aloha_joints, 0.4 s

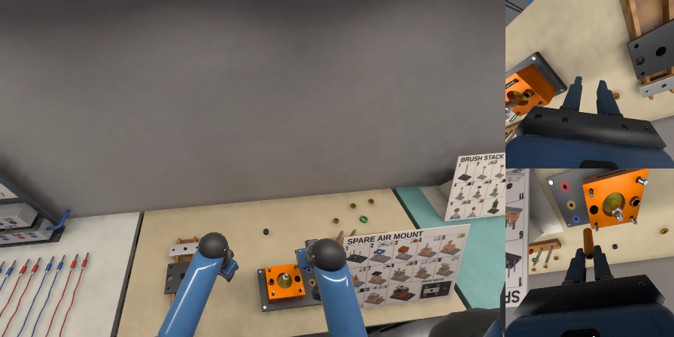R joints -4 -20 132 -3 -92 4, 376 -210 1024, 34 -4 -94, 2 100 -3, 19. L joints -27 -3 105 2 -100 -12, 383 53 947, 2 -5 -100, 63 78 -2, 30. Torso joints 841. Base. Camera 108 -9 1765, 67 -7 -74, -11 -99 0
[-0.469, -0.055, 1.835, 0.035, -1.739, -0.202, 0.32, -0.065, -0.343, 2.296, -0.060, -1.611, 0.066, 0.20, 0.841, 0.000, 0.000, 0.000]

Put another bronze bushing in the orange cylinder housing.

[-0.468, -0.054, 1.833, 0.035, -1.738, -0.203, 0.32, -0.162, -0.474, 2.260, -0.064, -1.394, 0.159, 0.01, 0.841, 0.000, 0.000, 0.000]
